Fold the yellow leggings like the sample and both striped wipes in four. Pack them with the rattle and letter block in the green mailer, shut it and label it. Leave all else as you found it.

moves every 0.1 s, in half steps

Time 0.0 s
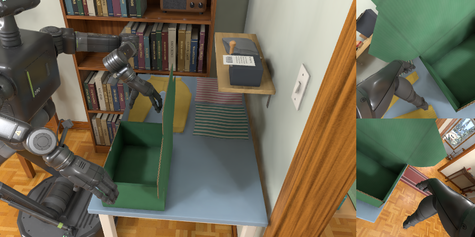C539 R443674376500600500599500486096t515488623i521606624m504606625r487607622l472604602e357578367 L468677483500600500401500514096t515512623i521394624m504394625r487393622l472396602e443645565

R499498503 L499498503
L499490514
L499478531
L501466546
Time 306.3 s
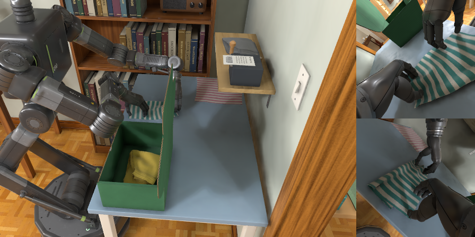C539 R452714524502600500599498517050t515515625i521579625m504579625r488580622l472582609e439660441 L493716536501600499508501600041t515482624i521426625m504426625r487432622l472429610e425667581

R499504498
R499506498
R497506499
hold
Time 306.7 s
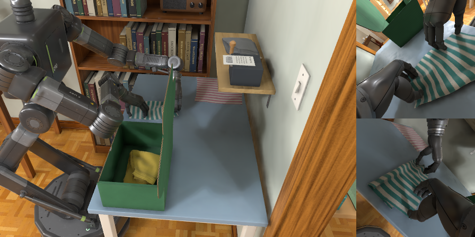C539 R452716524502600500599498517049t514515625i521579625m504579625r488580622l472582609e439661441 L493716536501600499508501600041t515482624i521426625m504426625r487432622l472429610e425667581

R498502497t501500500
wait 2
Rt501499500
Rt501501500m500499500r500497500l500497500
Rt501506499i500497500m500498499r500494500l500494500
Rt501510499i500495500m500497499
Rt501511499i500495500m500497500r500496500
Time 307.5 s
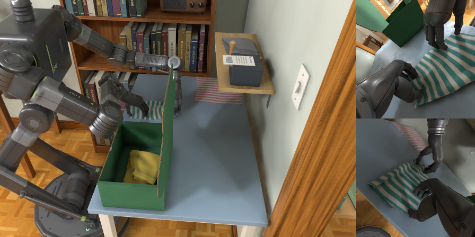C539 R452716524501600500599499517043t515519624i521577625m504577625r488575622l472577609e439661441 L493716536501600499508501600041t515482624i521426625m504426625r487432622l472429610e425667581

R501500497t501506500m500497500r500497500l500497500
Rt500502500i500498500m500497500r500496500l500496500
R502500499
Rt500498500i501500500m501500500r500501500l500501500
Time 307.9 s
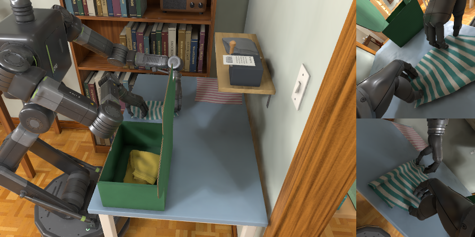C539 R452716524501600500599499517035t515524624i521573625m504574625r488571622l472573609e439661441 L493716536501600499508501600041t515482624i521426625m504426625r487432622l472429610e425667581

Rt500495500i500502500m500502500r500505500l500505500
R501500497t500494500i500503500m500503500r500506500l500506500
Rt500493501
Rt500494501
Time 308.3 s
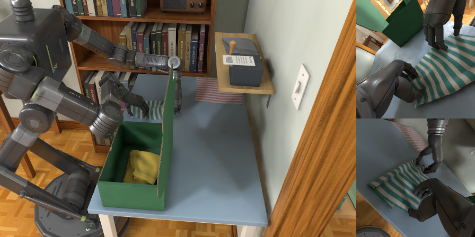C539 R452716524501600500599499517043t515518624i521576625m504576625r488577622l472578609e439661441 L493716536501600499508501600041t515482624i521426625m504426625r487432622l472429610e425667581

Rt500495501
Rt500496501
Rt500500501r500498500l500498500
R501502497t500506499i500497500m500499500r500495500l500495500
Rt501511498i500495499m500498500
R501502497t501514498i500494500m500497500r500496500l500497500
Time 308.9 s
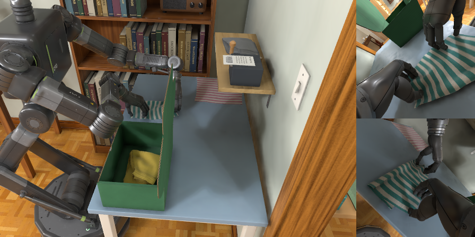C539 R453716524501600500599499517038t515521624i521573625m504576625r488573622l472574609e439661441 L493716536501600499508501600041t515482624i521426625m504426625r487432622l472429610e425667581

Rt501509499i500496500m500497500r500497500l500497500
Rt500502500r500497500l500497500
Rm500497500r500496500l500496500
R499498498i500499500
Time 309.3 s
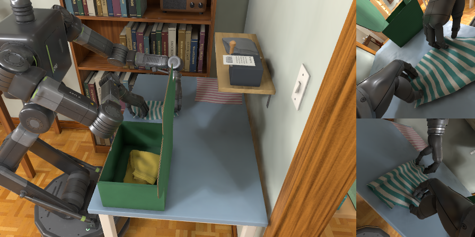C539 R453716524502600500599498517027t516529623i521570625m504572625r488569622l472571609e439661441 L493716536501600499508501600041t515482624i521426625m504426625r487432622l472429610e425667581

Rt499496501i500501500m500499500r500501500l500500501
Rt499493501i500503500m500502500r500505500l500505500
Rt499491501i500504500r500507500l500506500
R499500498t500492501
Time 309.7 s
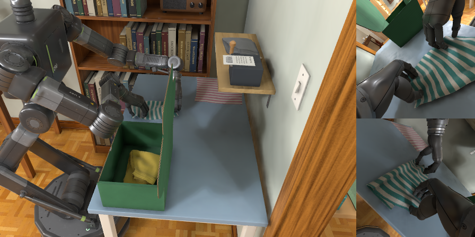C539 R453716524502600500599498517033t515524624i521572625m504573625r488572622l472574609e439661441 L493716536501600499508501600041t515482624i521426625m504426625r487432622l472429610e425667581

Rt500493501
hold
R499500498t500495501
Rt500499500m500501500r500497500l501498500
R502500499t501506499i500498500m500499500r500495500l501495500
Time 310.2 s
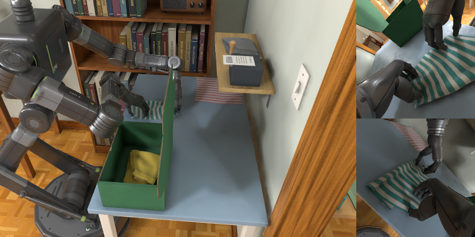C539 R453716524501600500599499517039t515520624i521574625m504574625r488573622l472575609e439661441 L493716536501600499508501600041t515482624i521426625m504426625r487432622l472429610e425667581

Rt500501500i500501500m500501500r500499500l500499500
Rt501505500i500499500m500499500r500497500l500498500
Rt500499500i500501500m500500501r500501500l500501500
Rt500501500r500498500l500498500
R501500497t500505499i500497500m500499500r500498500l500498500
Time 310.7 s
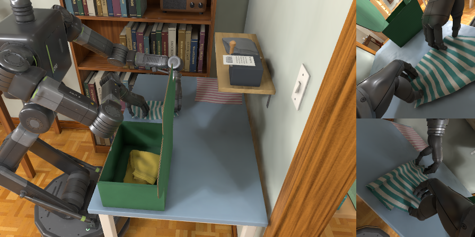C539 R453716524501600500599499517036t515522624i521573625m504573626r488570622l472572609e439661441 L493716536501600499508501600041t515482624i521426625m504426625r487432622l472429610e425667581

Rt500501501i500497501m500498500r500501500l500501500
Rt500503500i500499500r500498500l500498500
Rt501508499i500497499m500496499r500497500l500497500
Rt501510498i500496499m500496499r500496500l500496500
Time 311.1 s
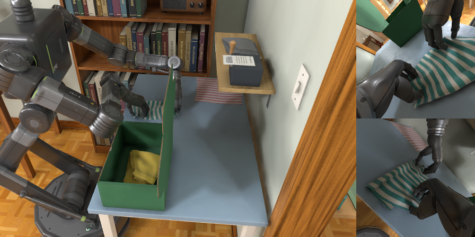C539 R453716524501600500599499517026t516528624i521570625m504570625r488567622l472569609e439661441 L493716536501600499508501600041t515482624i521426625m504426625r487432622l472429610e425667581

Rt500505499i500498500
R500500500i500499500r500498500l500498500
Rt500498500r500499500l500499500
R500498500t500495501i500501500m500501500r500502500l500502500
Rt500493502i500502501m500502501r500504500l500504500
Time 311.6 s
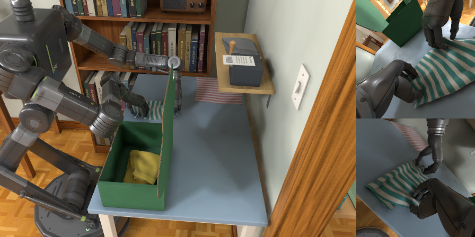C539 R454716524502600500599498517024t515529623i521568625m504568625r488567622l472569609e439661441 L493716536501600499508501600041t515482624i521426625m504426625r487432622l472429610e425667581

R502498499r500504500l500504500
Rt499494501
hold
Rt500495501l500501500
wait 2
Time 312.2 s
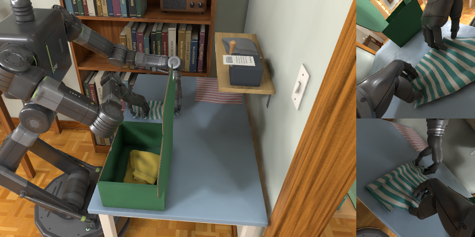C539 R454716524501600500599499517031t515524625i521570626m504570625r488570622l472572609e439660441 L493716536501600499508501600041t515482624i521426625m504426625r487432622l472429610e425667581

Rt500501500i500499500m500499500r500498500l500498500
Rt500501500i500498500r500499500l500499500
Rl500499500
Rm500499500
R501502497t500502500i500498500m500498500r500499500l500498500
Rt500506499i500497500r500494500l500493500
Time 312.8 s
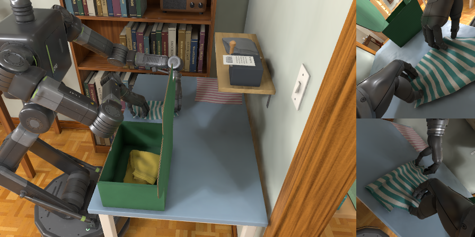C539 R454716524501600500599499517028t515525625i521567626m504568625r488568622l472570609e439660441 L493716536501600499508501600041t515482624i521426625m504426625r487432622l472429610e425667581

Rt500502500i500499500r500499500l500499500
Rt500502500
R502500499i500499500r500500499l500501500
Rt501505499i500496499m500498499r500494500l500494500
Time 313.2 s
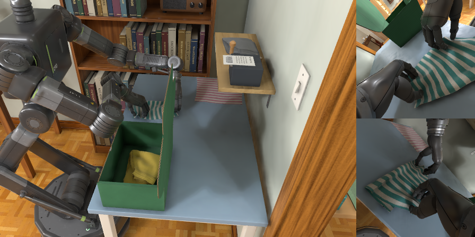C539 R454716524501600500599499517024t515527625i521565626m504567625r488566621l472568609e439660441 L493716536501600499508501600041t515482624i521426625m504426625r487432622l472429610e425667581

Rt501510497i500493498m500497499
R501502497t500501500i500501500m500499500r500501500l501501500
R501500497i500503501
hold
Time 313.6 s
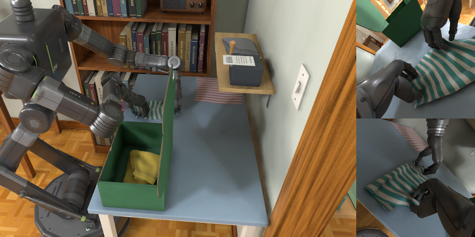C539 R455716524502600500599498517019t515531624i521564625m504565625r488565621l473567609e439660441 L493716536501600499508501600041t515482624i521426625m504426625r487432622l472429610e425667581

Rt500498501i500499500m500499500r500500501l500500499
R499500498t500502500i500497500r500494500l500494500
Rt501507498i500495498m500498499
Rt501509497i500495498m500497499l500495500
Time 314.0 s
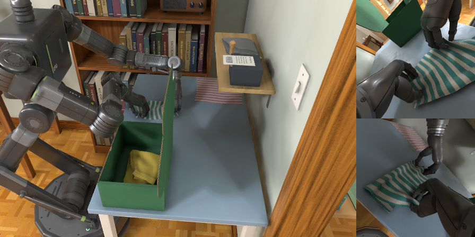C539 R455716524501600500599499517015t515533624i521562625m504564625r487561622l473563609e439660441 L493716536501600499508501600041t515482624i521426625m504426625r487432622l472429610e425667581

R501500497t500505499m500498500r500498500
Rt500501500i500500501
R502498499t500501500i500500501
Rt500504499i500498500m500499500r500499500l500499500
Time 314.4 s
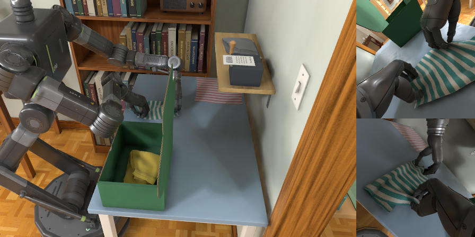C539 R455716524502600500599498517007t516538622i521559624m504562624r488559622l473561609e439660441 L493716536501600499508501600041t515482624i521426625m504426625r487432622l472429610e425667581

Rt500503500r500498500
Rt500500501i500499500l500498500
R499498498i500499500m500499500
Rt499500500r500499500l500498500
R502498499t500499500r500498500
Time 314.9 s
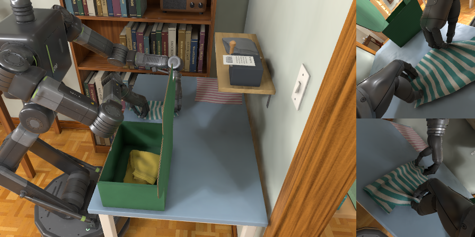C539 R455716524502600500599498517004t516540622i521557624m504560624r488556622l472558609e439660441 L493716536501600499508501600041t515482624i521426625m504426625r487432622l472429610e425667581

Rt500498501i500500501
Rt500499500
R501498497t500504499i500498499m500498500l500499500
R502498499t501508497i500496498m500497499r500499500
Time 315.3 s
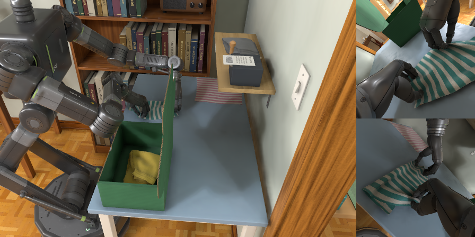C539 R456716524502600500599498517002t516541622i521556624m504559624r488555622l472557609e439660441 L493716536501600499508501600041t515482624i521426625m504426625r487432622l472429610e425667581

R503498498m500497500
R502498499
R503498498
Ri499496499e505494501
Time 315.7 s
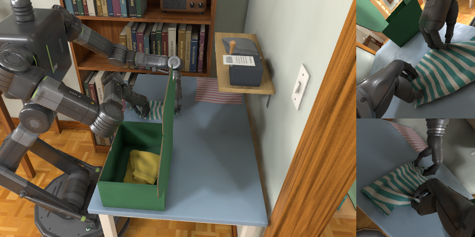C539 R457716524502600500599498517000t516542622i521556624m504558625r488554622l472557609e439660441 L493716536501600499508501600041t515482624i521426625m504426625r487432622l472429610e425667581

R502498499l500499500
hold
Rt501506498
Rm500498499
Rr500499500
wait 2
R500494500
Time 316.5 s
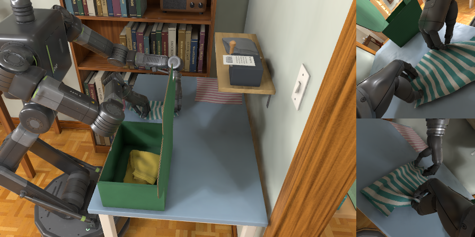C539 R457716524502600500599498517000t516541622i521556624m504557624r488553622l472556609e440659441 L493716536501600499508501600041t515482624i521426625m504426625r487432622l472429610e425667581

R498488501
R499486503
R499486503
R499486503
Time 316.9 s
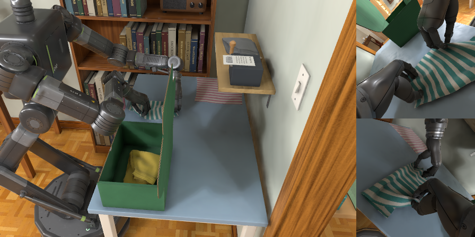C539 R457714525502600500599498517000t516541622i521556624m504557624r488553622l472556609e440659442 L493716536501600499508501600041t515482624i521426625m504426625r487432622l472429610e425667581

R499484503
R499484503
R499486503
R500486507500502500500
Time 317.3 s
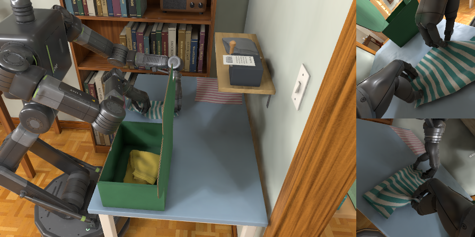C539 R457711526502600500599498517000t516541622i520556624m504557624r488553622l472556609e441658442 L493716536501600499508501600041t515482624i521426625m504426625r487432622l472429610e425667581

R501486513500506500500
R501484518500508500500
R498484517500506500500e492506523
R500486516500506500500e489512520
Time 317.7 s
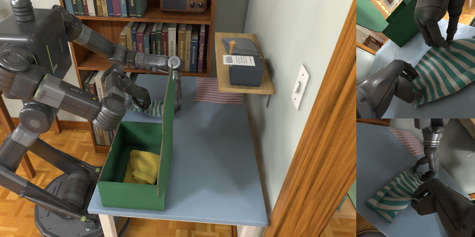C539 R458708530501600500599499513000t516541622i520556624m504557624r488553622l472556609e441658447 L493716536501600499508501600040t515482624i521426625m504426625r487432622l472429610e425667581

R500486516502506499500e487514521
R502486515502508499500
R502484515500508500500
R500486516500508500500
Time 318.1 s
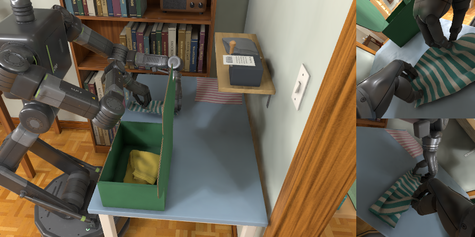C539 R458706533501600500600499508000t516542622i520556624m504557624r488553622l472556609e439659451 L493716536501600499508501600040t515482624i521426625m504426625r487432622l472429610e425667581

R501486518500506500500
R501486518500506500500
R502484515500506500500
R500488509
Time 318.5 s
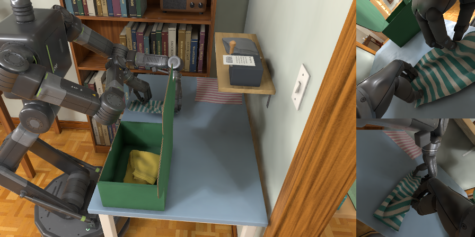C539 R459704536501600500600499504000t515542622i520556624m504557624r488553622l472556609e438659456 L493716536501600499508501600040t515482624i521426625m504426625r487432622l472429610e425667581

hold
R497498499
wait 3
R497504502500504500500i500495499
R497508506502508499500
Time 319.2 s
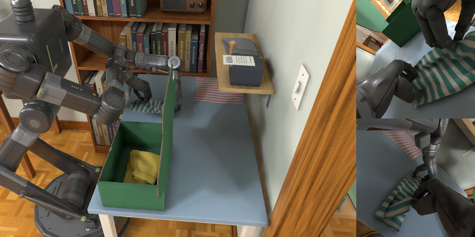C539 R458704537501600500600499503000t516542622i521556625m504557624r488553622l472556609e438659457 L493716536501600499508501600040t515482624i521426625m504426625r487432622l472429610e425667581

R494510510500510500500
R494510510500510500500t501507498l500499500
R494510510500510500500
R496510509499510498500
